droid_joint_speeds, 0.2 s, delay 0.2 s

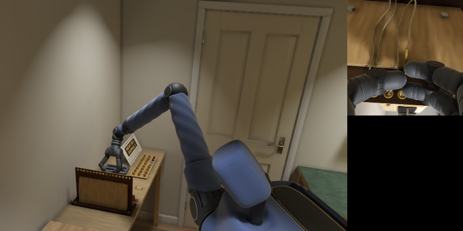R joints -2 126 -60 87 12 67 -32, 428 -880 208, 26 55 -80, -91 42 -1, 0, tips 0 -10 158, 15 8 160, -15 7 160. Torso joints 646. Base. Camera 442 474 1073, -26 -91 -33, -97 25 7

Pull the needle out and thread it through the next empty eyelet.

[0.29, -0.18, -0.10, -0.09, 0.02, 0.18, 0.09, 1.00, 0.000, 0.006, -0.001, 0.000, -0.005, -0.001, 0.000, -0.005, -0.005, -0.001, 0.000, 0.000, 0.00]
